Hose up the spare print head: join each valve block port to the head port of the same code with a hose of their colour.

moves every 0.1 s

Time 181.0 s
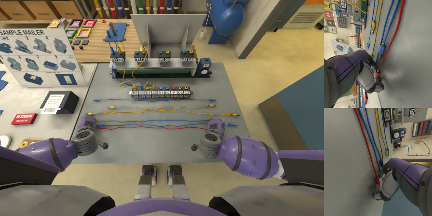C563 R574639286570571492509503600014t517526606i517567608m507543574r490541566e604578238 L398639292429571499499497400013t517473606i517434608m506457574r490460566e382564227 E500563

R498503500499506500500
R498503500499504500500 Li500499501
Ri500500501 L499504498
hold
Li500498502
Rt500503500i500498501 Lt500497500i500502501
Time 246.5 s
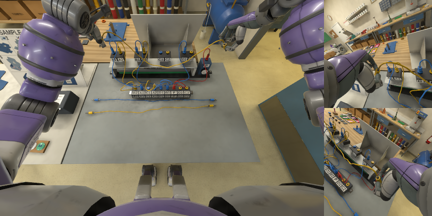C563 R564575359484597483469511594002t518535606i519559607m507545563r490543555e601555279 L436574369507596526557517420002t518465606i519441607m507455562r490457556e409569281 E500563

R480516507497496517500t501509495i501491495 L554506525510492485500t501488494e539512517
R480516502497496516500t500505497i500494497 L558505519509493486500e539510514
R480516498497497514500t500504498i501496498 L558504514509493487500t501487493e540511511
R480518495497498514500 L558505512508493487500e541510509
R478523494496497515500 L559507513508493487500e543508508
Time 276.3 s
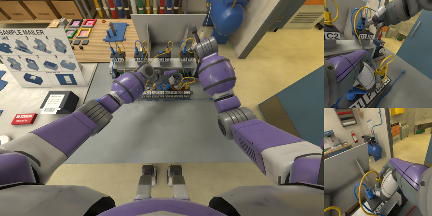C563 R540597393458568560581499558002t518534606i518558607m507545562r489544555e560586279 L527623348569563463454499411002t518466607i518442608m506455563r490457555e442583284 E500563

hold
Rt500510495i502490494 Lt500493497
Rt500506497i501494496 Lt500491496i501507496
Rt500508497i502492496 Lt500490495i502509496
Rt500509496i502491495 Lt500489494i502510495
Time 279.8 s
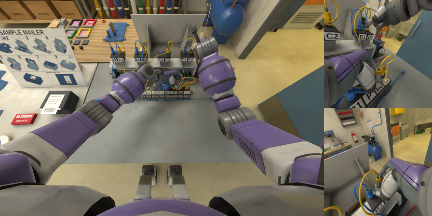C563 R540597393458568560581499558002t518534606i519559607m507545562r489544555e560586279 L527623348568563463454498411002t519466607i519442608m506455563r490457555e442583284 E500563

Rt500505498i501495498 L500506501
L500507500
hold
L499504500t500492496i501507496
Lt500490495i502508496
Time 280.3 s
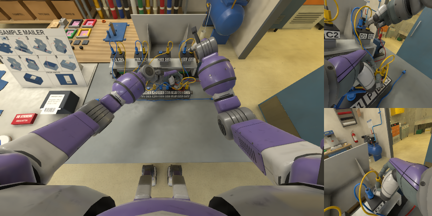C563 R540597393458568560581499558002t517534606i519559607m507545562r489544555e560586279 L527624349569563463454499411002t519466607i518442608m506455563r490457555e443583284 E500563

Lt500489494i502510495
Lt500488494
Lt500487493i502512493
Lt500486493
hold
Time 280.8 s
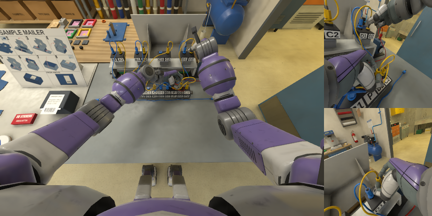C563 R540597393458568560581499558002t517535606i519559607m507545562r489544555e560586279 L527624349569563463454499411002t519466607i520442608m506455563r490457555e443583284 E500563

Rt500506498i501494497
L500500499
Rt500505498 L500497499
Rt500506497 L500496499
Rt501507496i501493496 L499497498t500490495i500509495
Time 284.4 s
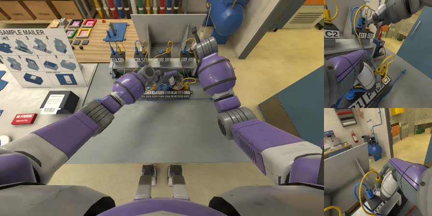C563 R540597393458568560581499558002t517534606i518559607m507545562r489544555e560586279 L528624348569563463454499411002t519465606i520442608m506455563r490457555e443584283 E500563

Rt501510495i502491495
Rt501511494i502490494
Rt501512494i502488494
Rt501510495i502490495
Rt500506497i501494497
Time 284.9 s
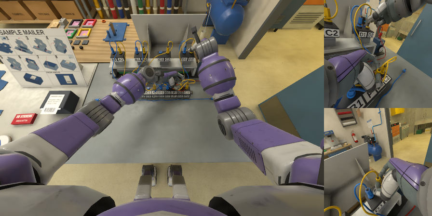C563 R540597393458568560581499558002t517535606i518559607m507545562r489544555e560586279 L527625348568563463454498411001t518465606i524443608m506455563r490457555e443584283 E500563

Rt500505498i501495497
hold
hold
hold
L500498499
L499495499
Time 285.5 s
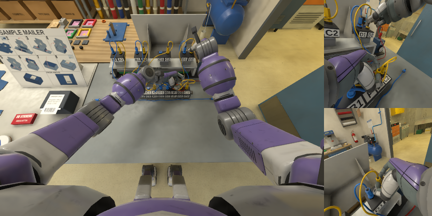C563 R540597393458568560581499558002t517534606i518559607m507545562r489544555e560586279 L527625348568563463454498411000t518465606i524443608m506455563r490457555e442584283 E500563

Rt500506497i501494497 L497496499t501489495i496509494
Rt500507497i501493497 L496499499t501493497i495506496
Rt500505498i501495498 L497503499t502495498i497506497
Ri501495497 L499506499t502494497i500508496
Lt502492496i502509495
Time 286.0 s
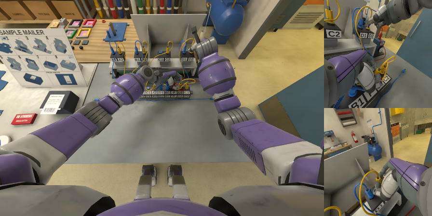C563 R540597393458568560581499558002t517534606i518559607m507545562r489544555e560586279 L526624347569563463454499411002t518465606i519442608m506455563r490457555e441584282 E500563

Lt501491496i501510495
Rt500506497i501494497 Lt501489495i502511494
Rt500507497i501493497 Lt501488494
Rt501509496i502492496 Lt501487493i502513492
Rt501510495i502491495
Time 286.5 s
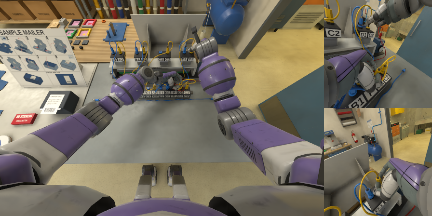C563 R540597393458568560581499558002t517534606i518559607m507545562r489544555e560586279 L526625347568563463454499411001t518465606i519442608m506455562r490457555e441584282 E500563

Rt501511494i502490494
Rt500507497i501493496 Lt503488495i494509495
Rt500505498i501495497
Rt500506497i501494497m500500501r500500501
R500501501t500511495i501490495e503499501 Lt504488494i496512492
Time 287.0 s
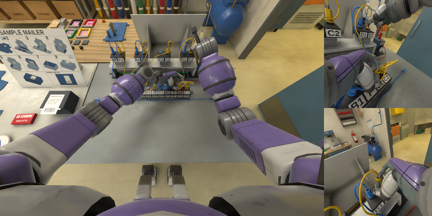C563 R540597393458568560581499558002t518535606i519559607m507545562r489544555e560586279 L526624347568563463454499411000t515463605i524443609m506455563r490457555e441584282 E500563

R499502501t501512494i502489494e505498501
R499504500t501514493i503487493e504499500
R498506499t501516491i503485491e501501499
R499507500t502519489i501483489e502501499
R500508501t503521487i500482487e504499500
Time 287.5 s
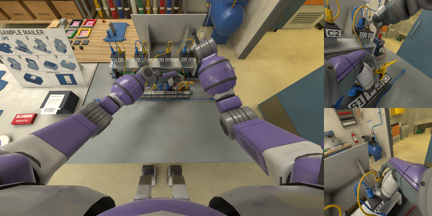C563 R540597393458568561582499558002t517535606i522558607m507545563r489544556e562585279 L526624347569563463454499411000t514463605i523443609m506455563r490457555e441584283 E500563

R500509500t504524485i503479484e503500499
R499508499t504526482i505477482m500500499e500501499
Re499502499
hold
hold
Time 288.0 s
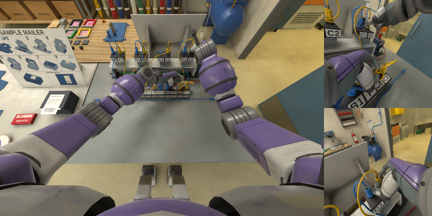C563 R540598393458567561582499558002t518535607i519558608m507545562r489544556e563585279 L526624347569562463454499411000t514463605i523443609m506455563r490457555e441584283 E500563

L501489507501500501500
L504476515501500502500
L507476523503500503500
R498507499499500500500 L508488525503500505500t504492496i497510494
L505495517t504495498i497507496
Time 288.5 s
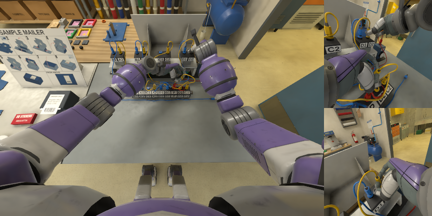C563 R540598393458567561582498558002t518535607i519558608m507545562r489544556e563585279 L529617355566567465453500412000t514463605i521442609m506455563r490457555e445578289 E500563

L502498506
R498507499 L500500501
Lt501493497
hold
hold
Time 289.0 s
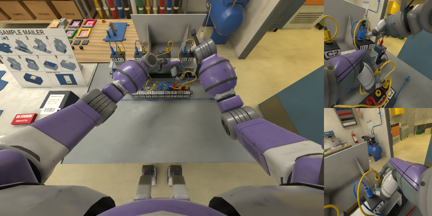C563 R540598393458568561582498558002t518535607i519558608m507545562r489544556e563585279 L529616357565568465454500411001t517465606i519442609m506455563r490457555e446577290 E500563

hold
hold
hold
L500501501
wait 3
L499505490498500496500e493506494
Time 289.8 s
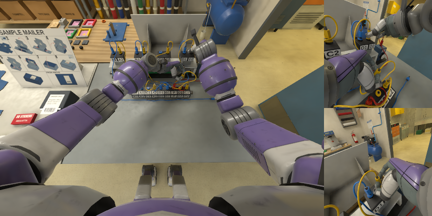C563 R540598393458568561582498558002t518535607i519558608m507545562r489544556e563585279 L529616357565568466454500411001t516465606i519442609m506455563r490457555e447577290 E500563

L499510480495500492500
L498513480495500492500t501492497
L498513485496500494500t501493497
L498511492497500496500
L499510497t502493497
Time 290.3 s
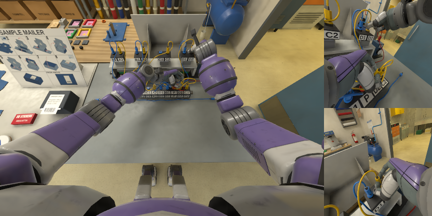C563 R540598393458568561582498558002t518535607i519558608m507545562r489544556e563585279 L528622348572557461454498411001t516465606i519442609m506455563r490457555e444583284 E500563

L500508499
L499508500
L499506500t501491496i501508495
Lt501490496i501509495
Lt501489495i502511494
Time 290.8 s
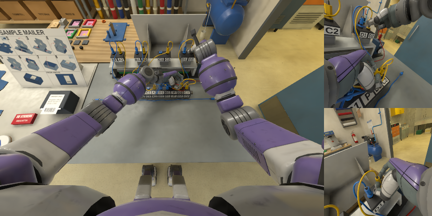C563 R540599393458567561582498558002t518535607i519558608m507545562r489544556e562585279 L528624348572557461453498412001t517465606i518442609m506455563r490457555e445584284 E500563

Lt502488494i503512493
Lt502487494i503513493
Lt502486493i501513492
hold
Li495511493
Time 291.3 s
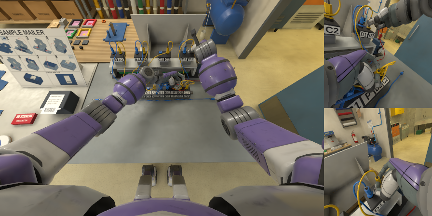C563 R540599393458567561582498558002t518535607i519558608m507545562r489544556e563585279 L529624348572557461453498412000t515463605i522442609m506455563r490457555e445584284 E500563

L499503500
Lt504488494i501514492
hold
L497501502500500501500
L497489507502500504500
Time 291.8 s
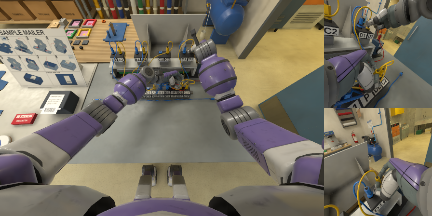C563 R540599393458567561582498558002t518535607i519558608m507545562r489544556e562585279 L529624348573556461453499412000t514463605i518442609m506455563r490457555e445584284 E500563

L499478515504499507500
L502478523506499508500
L503488522505500509500t503489495i502511493
L502495513503500506500t503493497i502508495
L500499504t503494498i502507496
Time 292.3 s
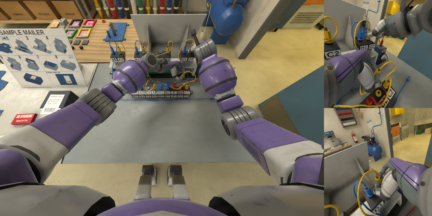C563 R540599393458568561582498558002t518535607i519558608m507545562r489544556e562585279 L529616357565568466454500411000t516464606i518442609m506455563r490457555e446577290 E500563

hold
hold
Lt501493497
hold
hold
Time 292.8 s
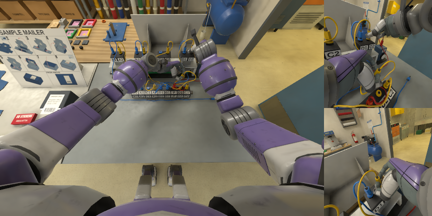C563 R540599393458568561582498558002t518535607i519558608m507545562r489544556e563585279 L529616357565569466454500411001t517464606i519442609m506455563r490457555e446577290 E500563

L500505490497501496500
L499510480493501492500
L498514478492500491500i500508496
L497513484494500493500i500507496
L498512491497500496500
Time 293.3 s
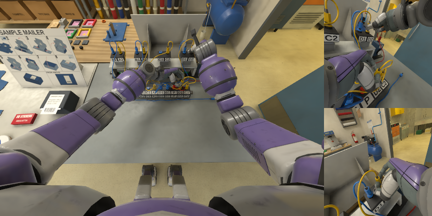C563 R540599393458568561582498558002t518535607i519558608m507545562r489544556e563585279 L529621349571558460453497412001t517464606i518442609m506455563r490457555e444583285 E500563

L499510497498500498500
L500509500
L500508500i502508496
L500505500t502491496i502509495
Lt502490495i502510494
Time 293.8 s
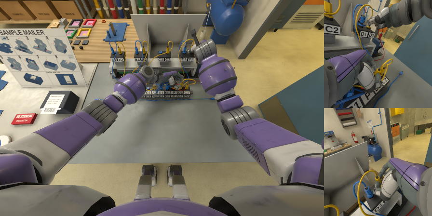C563 R540599393458568561582498558002t518535607i519558608m507545562r489544556e563585279 L528624348572556459453496412001t517464606i519442609m506455563r490457555e446583284 E500563

hold
Lt502489494i502512493
Lt502488494
L500502500500500500500t502486493i503514492
hold
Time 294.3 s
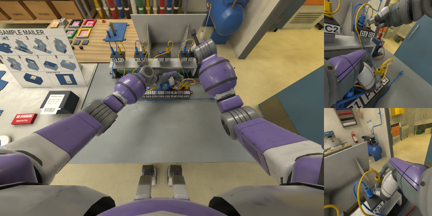C563 R540599393458568561582498558002t518535607i519558608m507545562r489544556e563585279 L528624348572556459453496412001t517464606i518442609m506455563r490457555e446583284 E500563

hold
L498503499t502484491i504516490r500500501
L497504499t504476485i506523483m500500501
L497505499t504474482i506525480
L497506498
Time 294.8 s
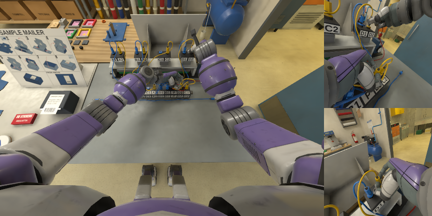C563 R540599393458567561582498558002t518535607i519558608m507545562r489544556e562585279 L528624348572556459452497412000t517463606i518442609m506455563r490457556e446583284 E500563

hold
Lm500500499
hold
hold
L497507499
L497510499
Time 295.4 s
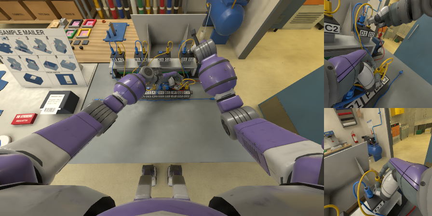C563 R540599393458567561582498558002t518535607i519558608m507545562r489544556e562585279 L528625348572556459452497412000t518462606i519442609m506455563r490456556e446584284 E500563

L497511499
L497511499
L497509499
hold
hold
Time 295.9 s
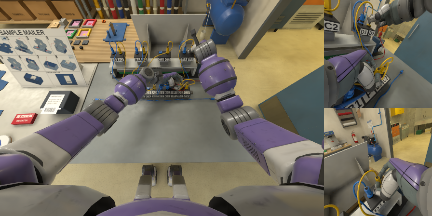C563 R540599393458567561582498558002t518535607i519558608m507545562r489544556e562585279 L528626348572556459452497412000t518462605i519442609m506455563r490456555e447584284 E500563

R499504500t501514493i502487492 L499505500500500500500t503478485i505523483m500500501
R500501500500500500500t500500501i500499500 L500502500t501489494i502513491m500501505r500502503
R500500500t499499500i499501500 L500501500500500499500t500503500i500498497m500501509r500501506
Rt500498500i498502500 L500500500t499509501i498493499m500499508r500502506
R500498500t500498500i499503500 L501498500t499509501i495491499m500500506r500501505
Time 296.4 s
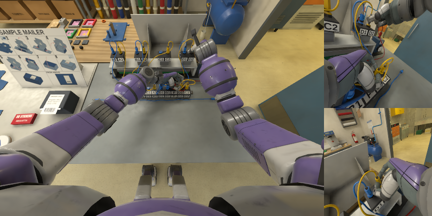C563 R540598392458568561582498558004t518533607i519559608m507545562r489544556e563585279 L528626348571556458451497413003t518466606i520439607m506456570r490458561e447583284 E500563

R500496500t500497500i499503500 L500496500t499509501i497493500m500500504r500501506
Rt500494500i499505500m500499504r500498504 L500497500t500506500i499498500r500501504
Rt499495499m500499506r501497506 Lt500501500
Rt499498500i499503500r501497507 Lt500498500
Rt499500500m499500506r500499505
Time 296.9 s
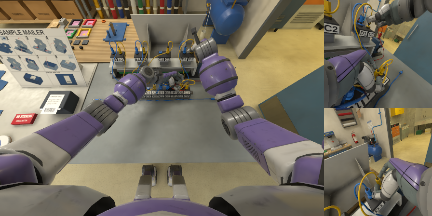C563 R540597393458567561582498558012t517528607i518565608m507544568r490540563e563585279 L528625348572556459452497412013t517473606i517434607m506456574r490460566e446583284 E500563

Rt500501500m499500506r500500504
hold
hold
R500502499m500500502 L500501499
hold
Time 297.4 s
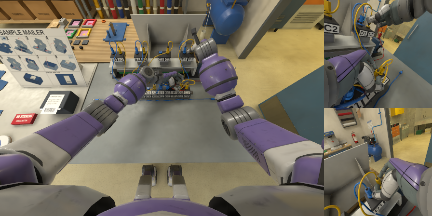C563 R540597392458567561582498558011t517528607i517566608m506543574r490541566e563585279 L528625348572556459452497412012t517472606i517434607m506456574r490460566e446584283 E500563

hold
hold
R499490500499500501500t500505500i501495500 L499490500506499507500t500496500i500504501e485496503
R499481499498500501500 L499480501510499513500e475492505
R498485499i501495500 L500485500508500509500i500505500
R499498499i500495500 L501498499t500498500i501506500
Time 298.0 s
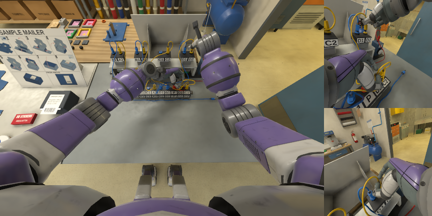C563 R540592392458568560582500558005t517533607i518561608m506543574r490541566e563584280 L528620348565568465453500412007t517468606i518437608m506456574r490460566e440581285 E500563

R499502500t500501500 L501502500
R500504500t500501500 L500503500t500498500
R500505500t500503500 L500505500t500498500
R500506500t501503498i501495497m500500499 L500506500t500497500
R500509501t501509494i502489493m500500497r500500497 L500508500t500500499i500503499
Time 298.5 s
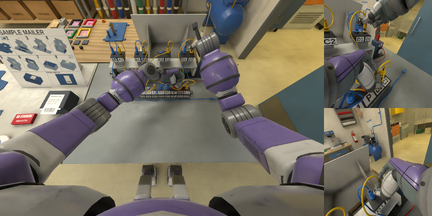C563 R540593392458568560582500558000t518536606i518557607m506543574r490541566e563584280 L528621348565568466453501412001t517465607i519442608m506456574r490460566e440582285 E500563

R500511501t502513491i503485491 L499511499t501494496i501507496m500500498r500500498
R500514500t501512494i502489496m500500497r500500497 L498514498t501489493i502512494m500500497r500500497
R499516500t501514492m500500497r500500497 L498515497m500500497
R499517502t500513492m500500497 L499516498m500500497r500500497
R499517503t500512493m500500497r500500497 L500516500i501508498m500500497r500500497
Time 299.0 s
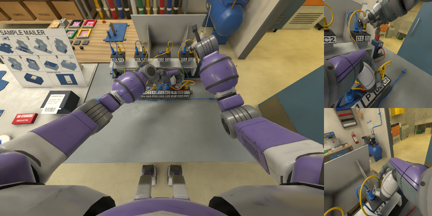C563 R540595394458567561581499558000t519534607i520554604m506543569r490541561e562584281 L529623349566568467453502412000t520464604i520447604m506456571r490460563e442583285 E500563

R500517502t500511494i500492499m500500497r500501497 L499516502t499491497i501507499m500500497
R501517501i500493499m500500497 L497515502t498493498i500506500m500500497r500499497
R501516499m500500497r500501497 L495511501t498495499i500503501m500500497
R499516499t499510494m500500497r500501498 L495511500t498497500i499502502m500500497r500499497
Rm500501498 L495512499t498498500i500501502m500500497r500499497
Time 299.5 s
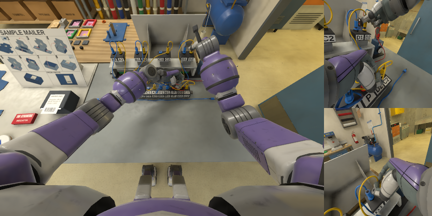C563 R541595393457567561581499558000t521533607i520553603m506543565r490542557e563584280 L529624349565568466453502412000t520463604i520448604m506456566r490458558e442582285 E500563

R497515501i500495501r500501499 L497512499t498499501i500500503m500499498r500499498
Lt498500501m500499500r500499500
Li499499503m500500502r500500502
Lt497501501m500501503r500501504
Li499498503m500501504
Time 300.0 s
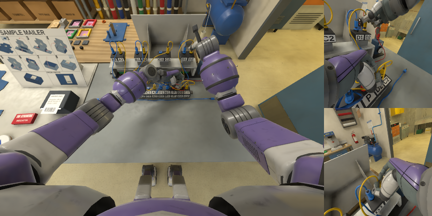C563 R541595393457567561582499558001t521533607i520553603m506544563r490543556e563584280 L529624349565568466453502412000t520464604i520448604m506456566r490458558e442582285 E500563

R498514501 Lm500501504r500501504
R498509501
R498503501 Lt498501502m500500503r500501502
R498499502 Lr500501502
R499496502t499509494m500501499
